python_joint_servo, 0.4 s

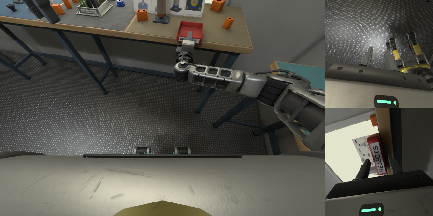R joints 58 24 -85 88 -31 -78 10, 626 -125 817, 97 -22 0, 0 0 -100, 50. L joints 148 49 -124 105 -53 95 16, 378 240 1019, 0 1 -100, -50 -87 -1, 34. Torso joints 267. Base. Head 0 62. Camera 104 0 1120, 47 0 -88, 0 -100 0
right.servo_j([1.017, 0.425, -1.492, 1.537, -0.535, -1.364, 0.174])
right.gripper.move(0.050)
left.servo_j([2.591, 0.848, -2.170, 1.835, -0.925, 1.654, 0.287])
left.gripper.move(0.034)
torso.move(0.267)
base.move(0.000, 0.000, 0.000)
head.move(0.000, 1.082)

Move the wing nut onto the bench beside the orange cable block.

right.servo_j([1.027, 0.413, -1.483, 1.486, -0.529, -1.322, 0.182])
